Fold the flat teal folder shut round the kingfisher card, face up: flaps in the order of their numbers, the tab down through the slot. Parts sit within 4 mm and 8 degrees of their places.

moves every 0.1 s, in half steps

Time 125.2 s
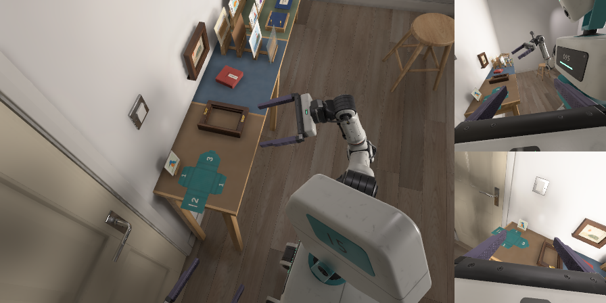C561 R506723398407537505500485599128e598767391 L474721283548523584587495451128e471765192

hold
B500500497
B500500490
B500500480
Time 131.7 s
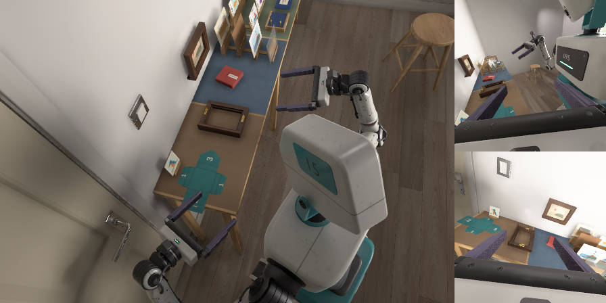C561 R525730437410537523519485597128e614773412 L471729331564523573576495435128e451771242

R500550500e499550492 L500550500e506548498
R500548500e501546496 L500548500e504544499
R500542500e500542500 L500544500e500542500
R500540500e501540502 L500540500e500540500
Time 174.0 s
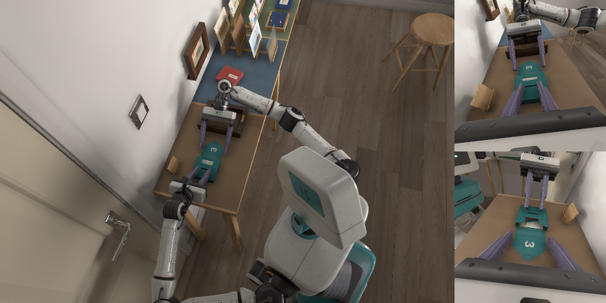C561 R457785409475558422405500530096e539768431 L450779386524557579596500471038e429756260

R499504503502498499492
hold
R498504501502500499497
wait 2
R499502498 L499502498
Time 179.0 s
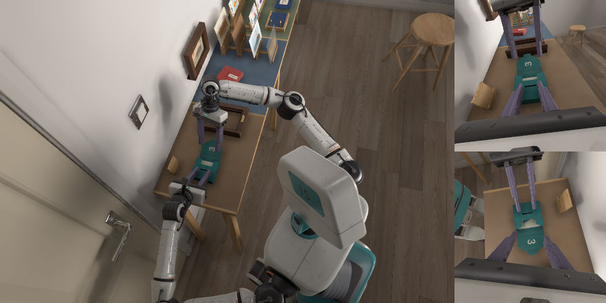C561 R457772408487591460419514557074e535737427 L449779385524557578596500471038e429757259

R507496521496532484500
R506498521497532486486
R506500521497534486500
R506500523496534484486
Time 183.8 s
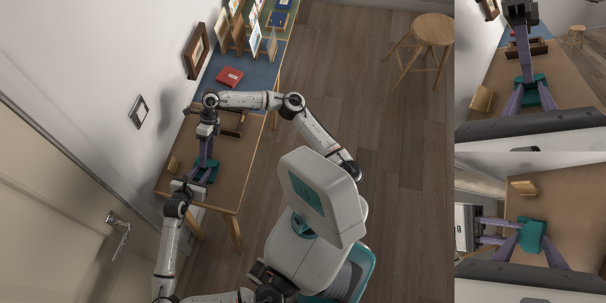C561 R452778393484584449525554580064e536740428 L450779387524557578596500471038e429756261

R499502498519500493500
R500504500519500493500
R501508502518500496500
R501508502518500496500
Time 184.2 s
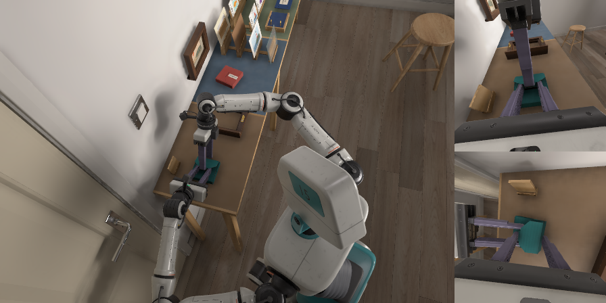C561 R452778393487591461527541587064e534735425 L450779387524557578596500471038e429756261

R501506502511500496500
R500504500
hold
R500502500500500500490
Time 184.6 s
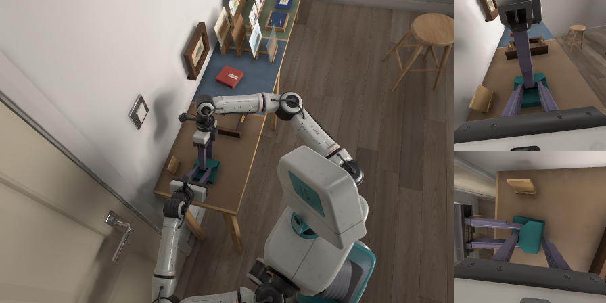C561 R452779393489593464528538588064e533734424 L450779387524557578596500471038e429756261

hold
hold
hold
hold
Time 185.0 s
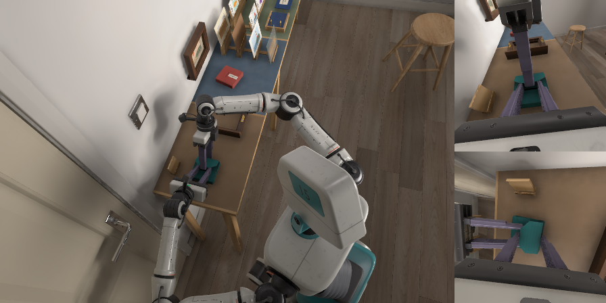C561 R452779393489593464528538588056e533734424 L450779387524557578596500471038e429756261

hold
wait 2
R497500499500500500496
R497500499500500500509
R500500500 L500504500498502501539
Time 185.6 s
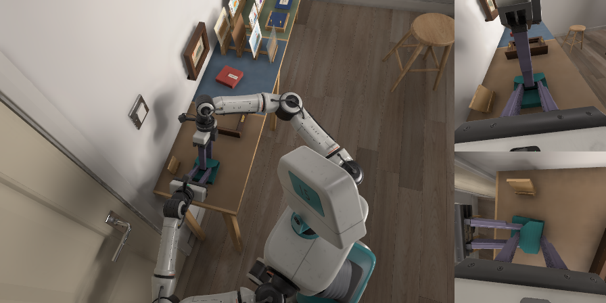C561 R452779393489593464528538588056e532734424 L450779387524557578596500471038e429756261

hold
R500500500 L498504501500500500500
hold
hold
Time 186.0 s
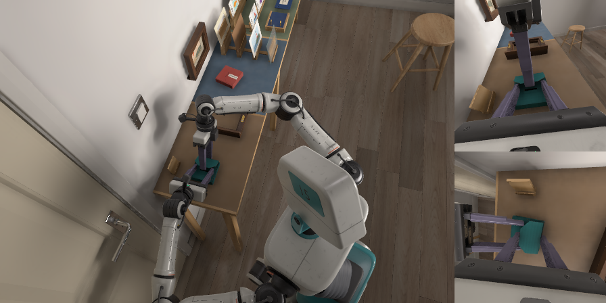C561 R452779393488593464528538588056e533734424 L450779387525557578595500470070e429757261

L500504500
hold
hold
R500502500506500498500
R500504500517500494500
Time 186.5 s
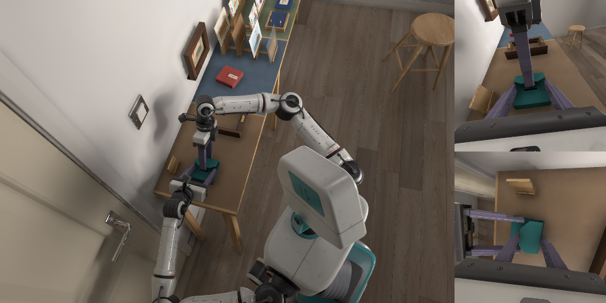C561 R452779393489593464528537588056e532734423 L450779387525557578595500470077e429757261

R502506499524500491500
R502506499526500490500
R501504502519498495500
R500502500510498498500
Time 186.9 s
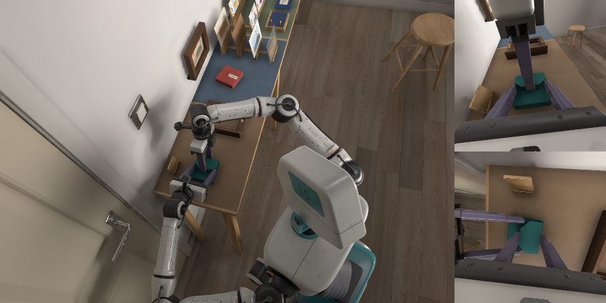C561 R452780393494598482529519594056e528729418 L450779387525557578595500470077e429757261

R500500500502500499500
R500500500
hold
hold
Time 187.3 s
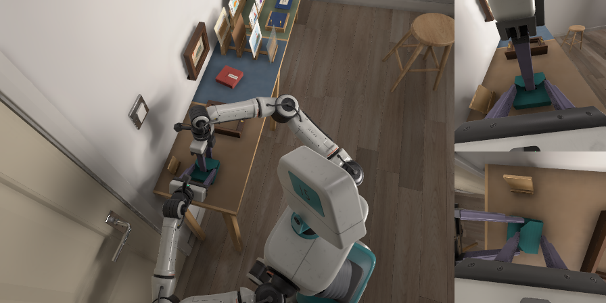C561 R452780393495598483529518594056e528729418 L450779387525557578595500470077e429757261

hold
R499502498504500499500
R499502496508500497500
R499504496511500496500
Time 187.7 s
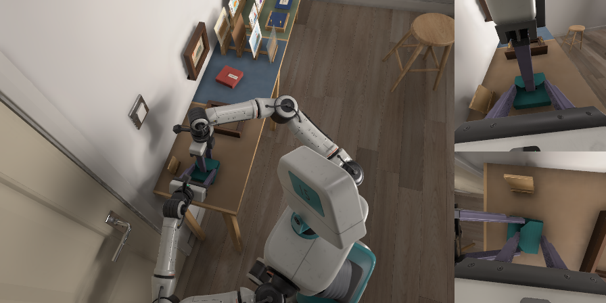C561 R452781393495599486529515594056e527728417 L450779387525557578595500470077e429757261

R500504500513500495500
R500504500513500495500
R500504500511500496500
hold
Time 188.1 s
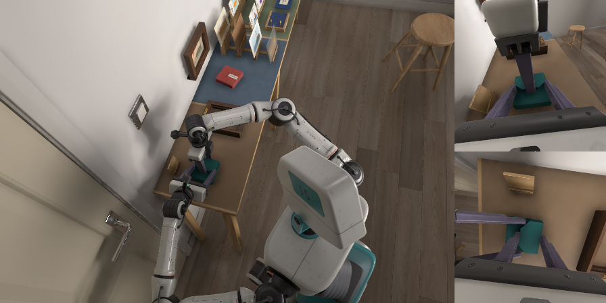C561 R452781392499600496530504595056e525726413 L450779387525557578595500470077e429757261

hold
hold
hold
hold
L501490502
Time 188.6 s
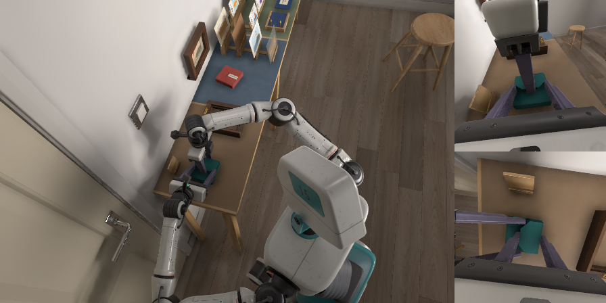C561 R452781392499600496530504595056e525726413 L450779387525557578595500470077e429757261

L503480508
L507484525
L512496538
L508506529
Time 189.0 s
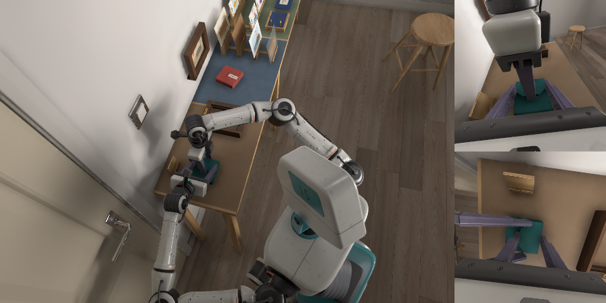C561 R452781392499600496530504595056e525726413 L452777392525557578595500470077e429755266

L503510509
L500512500
L500510500
L500512500
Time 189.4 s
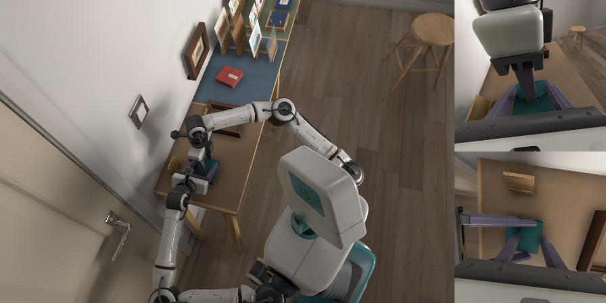C561 R452781392499600496530504595056e525726413 L452778393525557579595500470077e429756267

L499514498
hold
R499500498500500500510
R500500500500500500508
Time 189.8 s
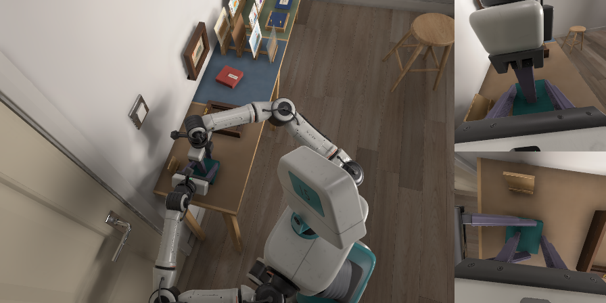C561 R452781392499600496530504595056e524726413 L452779393525557579595500470077e429756267

hold
hold
hold
hold
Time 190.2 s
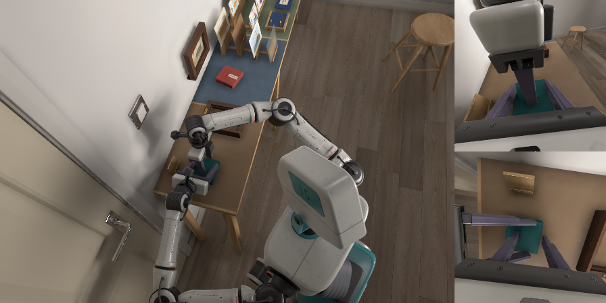C561 R452781392499600496530504595064e525726413 L452779393525557579595500470077e429756267

R498496501498500501504 L499504498
R498474501496500501500 L496488489496500501500
R500452506491500503508 L492466473494500502500
R507438525481500507500 L486448450489500504500
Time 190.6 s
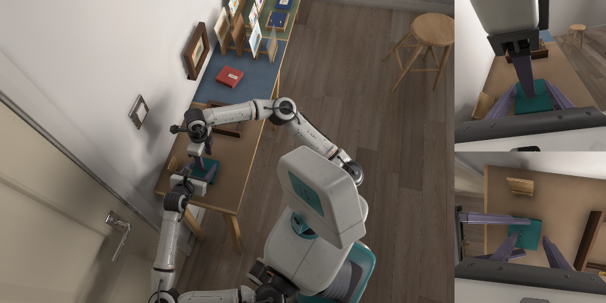C561 R452774393497600491530510595072e525725413 L451774389524559577595500470077e429754265

R515434548473500508500 L479444429483500506500
R519434563467500510500 L474442418481500505500
R519440563467500510500 L474444418481500505500
R512464540479500506500 L483466449487502505500
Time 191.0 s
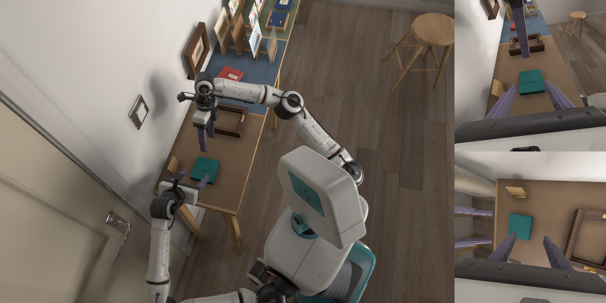C561 R456761407490594468528533590072e532725419 L446762372521570568596501471077e430746258

L494488483
R499502498
hold
hold
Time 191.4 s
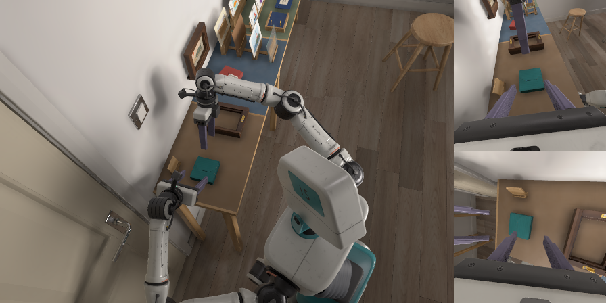C561 R456760407490594467528534590072e532726419 L445761371521571567595501470077e430744257

L500502500
hold
hold
L500500500
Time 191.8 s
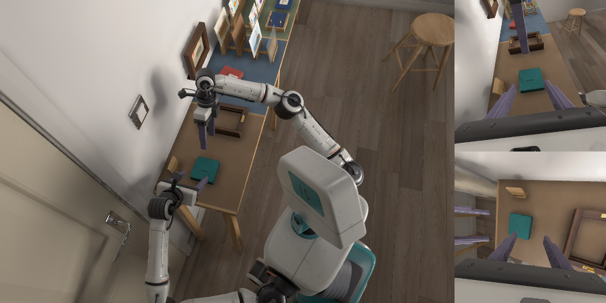C561 R456760407490594467528534590072e532726419 L445761371521571567595500470077e430745257

hold
hold
hold
hold
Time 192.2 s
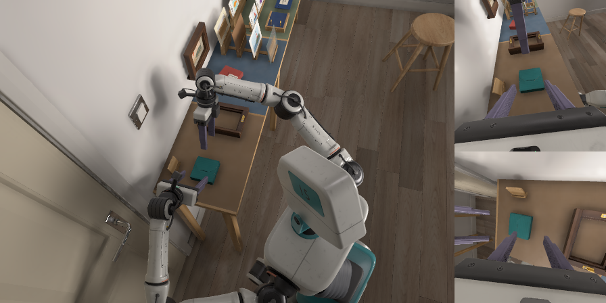C561 R456760407490594467528534590072e532726419 L445761371521571567595500470077e430745257

done
